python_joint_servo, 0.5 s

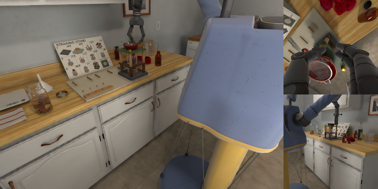R joints 146 38 -130 114 -69 35 -52, 684 -245 1175, 6 3 -100, -86 -51 -6, 30, tips 0 -27 176, 15 25 178, -15 25 178. Torso joints 623. Base. Camera -35 776 1426, 48 -71 -52, -84 -54 -2
arm.servo_j([2.548, 0.659, -2.277, 1.987, -1.205, 0.608, -0.915])
arm.gripper.move(0.030)
arm.move_thumb(0.000, -0.027, 0.176)
arm.move_index(0.015, 0.025, 0.178)
arm.move_middle(-0.015, 0.025, 0.178)
torso.move(0.623)
base.move(0.000, 0.000, 0.000)

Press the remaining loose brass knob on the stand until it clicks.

arm.servo_j([2.532, 0.663, -2.278, 1.995, -1.196, 0.590, -0.907])
arm.move_thumb(0.000, -0.028, 0.177)
torso.move(0.622)
